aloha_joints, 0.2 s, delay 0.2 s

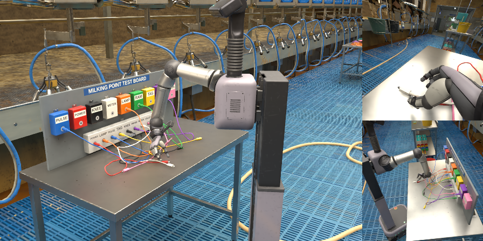R joints 109 19 -2 95 -130 55 69, 365 -121 842, -55 30 -78, 48 88 0, 29, tips 12 11 105, 13 68 105, 5 36 63, -8 34 55. Torso joints 821. Base. Camera 120 1473 1530, 10 -95 -30, -100 -10 0
[1.894, 0.332, -0.036, 1.654, -2.264, 0.967, 1.211, 0.35, 0.012, 0.011, 0.105, 0.013, 0.068, 0.105, 0.005, 0.036, 0.063, -0.008, 0.034, 0.055, 0.821, 0.000, 0.000, 0.000]

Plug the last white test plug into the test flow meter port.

[1.874, 0.341, -0.024, 1.692, -2.245, 0.928, 1.162, 0.11, 0.013, 0.023, 0.104, 0.013, 0.054, 0.105, 0.005, 0.036, 0.063, -0.008, 0.034, 0.055, 0.821, 0.000, 0.000, 0.000]
